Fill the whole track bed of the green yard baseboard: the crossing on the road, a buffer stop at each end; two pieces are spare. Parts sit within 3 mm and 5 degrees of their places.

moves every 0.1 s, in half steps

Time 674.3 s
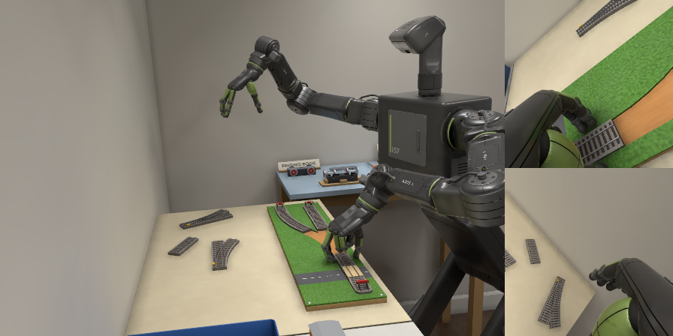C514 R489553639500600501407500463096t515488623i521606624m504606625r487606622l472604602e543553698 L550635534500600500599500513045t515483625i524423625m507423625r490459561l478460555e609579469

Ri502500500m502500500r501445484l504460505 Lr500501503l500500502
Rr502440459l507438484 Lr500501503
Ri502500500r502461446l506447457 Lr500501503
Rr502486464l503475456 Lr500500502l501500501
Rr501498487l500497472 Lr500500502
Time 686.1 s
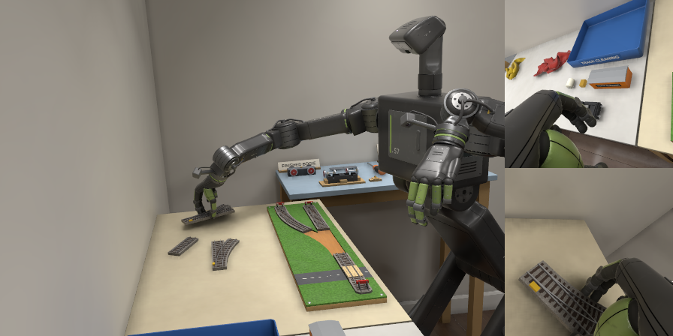C514 R454633631500600500430500572046t515515624i523575626m506576625r491540559l479540554e525579669 L581587475500600500569500573045t515483625i524423625m507422625r490460566l479461559e667561466

R540446473500486500500
R561454457500480500500
R576466444500474500500r499501499l500501498
R588482437502468499500
R595492433502466499500
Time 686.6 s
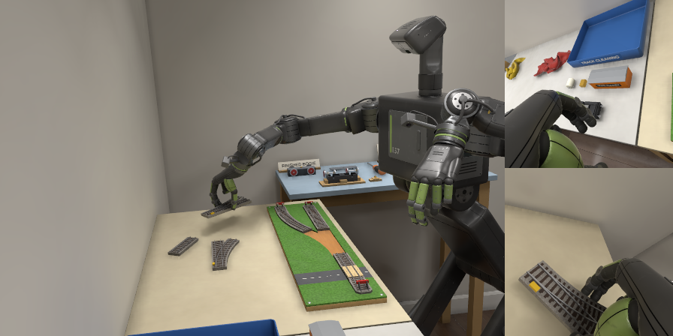C514 R473625617499600500416499554046t515515624i523575625m506576625r490542557l478541551e527576674 L581587474500600500569500573045t515483625i524423625m507422625r490460566l479461559e667561466

R598498430499464498500r500501499
R599500427499464498500
R599500427500466500500
R597500429502466499500
R599500427500464497500e484494461
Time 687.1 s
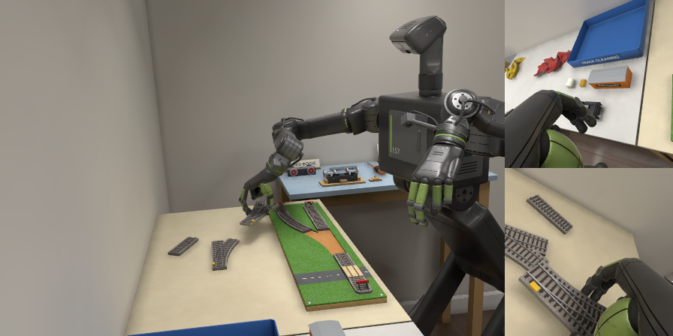C514 R499625598499600500403499524046t515515624i523575625m506576625r490542556l478541551e526578670 L581587474500600500569500573045t515483625i524423625m507422625r490460566l479461559e667561466

R597498429499464498500e482482455
R598496430500464500500e478470445
R598498430500466500500e478466432
R596498430499466498500e481464424
R596498430499466498500e488474413
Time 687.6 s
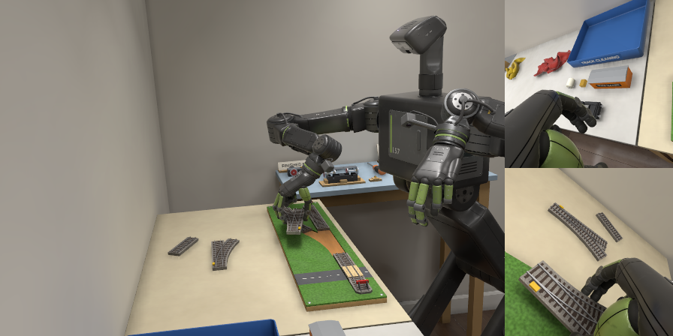C514 R526625578499600500400499491046t515515624i523575625m506576625r490542556l478541551e520571653 L581587474500600500569500573045t515483625i524423625m507422625r490460566l479461559e667561466

R592502435500468500500e490476413
R583508443500470500500e497476415
R566516453499476498500
R550522467499482498500
R531524481499488498500
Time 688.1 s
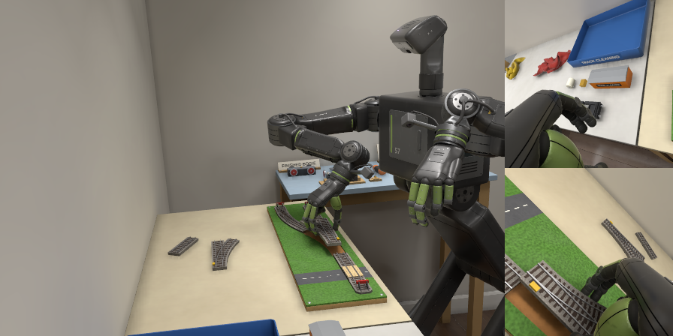C514 R543628566500600500405500470046t515515624i523575625m506576625r490542556l478541551e520569633 L582587474500600500569500573045t515483625i524423625m507422625r490460566l479461559e667561466

R518520490500494500500
R507510496500498500500
R501500502
hold
hold
hold
